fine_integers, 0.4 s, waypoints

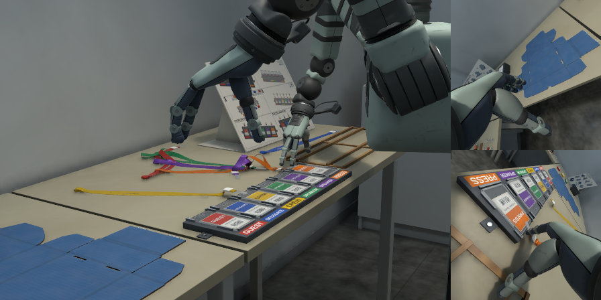R 291 -371 24, -3 -4 -100, 38 92 -5, 81, tips 11 -23 97, 17 89 104, 4 120 94, -8 34 55. L 327 456 271, 0 0 -100, -100 0 0, 81, tips 13 10 103, 18 -89 104, 3 -90 105, -11 -90 102. Base. Camera 173 1155 427, 20 -95 -24, -98 -20 -2
29056,-37124,2401,-6002,-30627,740,8060,1130,-2326,9736,1735,8880,10426,354,11984,9416,-808,3407,5513,32745,45612,27093,22205,-22200,-19,8060,1261,1028,10332,1775,-8901,10426,335,-8951,10525,-1055,-9013,10209,0,0,0

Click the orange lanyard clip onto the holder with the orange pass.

28428,-37049,2401,-5998,-30630,756,8060,1134,-2351,9722,1733,8898,10470,356,11988,9411,-811,3406,5523,32730,45598,27140,22209,-22201,5,8060,1261,1028,10332,1775,-8901,10426,335,-8950,10525,-1055,-9013,10209,23,8,-2
